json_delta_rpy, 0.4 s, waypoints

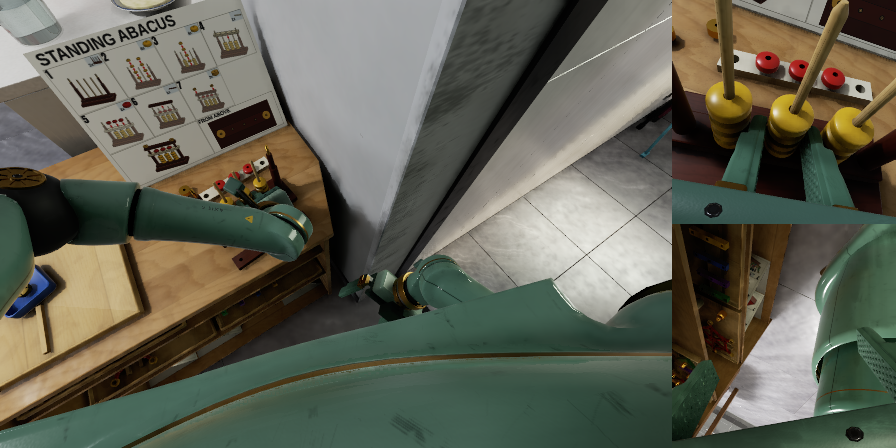R 238 -107 676, 9 56 -82, -63 -61 -48, 110. L 498 88 797, 75 34 -57, 42 -91 1, 28. Camera 138 -16 1323, 44 -11 -89, -25 -97 0

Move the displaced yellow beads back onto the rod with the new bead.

{"right": {"position": {"x": 0.3, "y": 0.0, "z": 0.1}}, "left": {"position": {"x": -0.6, "y": 0.1, "z": -1.4}, "rotation": {"roll": 0.1, "pitch": 0.5, "yaw": 0.0}, "grip": 0.39}}
